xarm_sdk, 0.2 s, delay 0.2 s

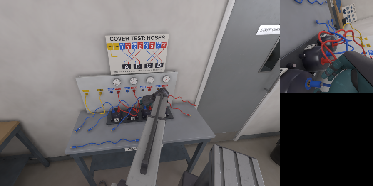R 303 -677 982, 30 -43 -85, 81 58 -1, 29, tips 22 27 122, 21 68 123, 4 74 123, -13 74 119, -22 64 106. Base. Head -64 35. Camera -10 90 1696, 35 -74 -58, -90 -43 0
arm.set_servo_cartesian([302.7, -676.8, 981.9, -179.0, 31.8, 126.3])
arm.set_gripper_position(268)
arm.move_thumb(21.6, 26.6, 122.1)
arm.move_index(21.3, 67.9, 123.2)
arm.move_middle(4.3, 73.9, 123.1)
arm.move_ring(-12.9, 74.1, 119.3)
arm.move_little(-21.8, 63.5, 106.2)
base.move(0.0, 0.0, 0.0)
head.move(-64.3, 35.2)

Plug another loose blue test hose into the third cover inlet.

arm.set_servo_cartesian([309.4, -685.2, 980.4, -179.6, 23.9, 125.1])
arm.set_gripper_position(264)
arm.move_thumb(21.7, 26.7, 122.1)
arm.move_index(21.1, 68.4, 122.9)
arm.move_middle(4.4, 73.9, 123.1)
arm.move_ring(-12.9, 73.7, 119.3)
arm.move_little(-27.1, 74.8, 108.0)
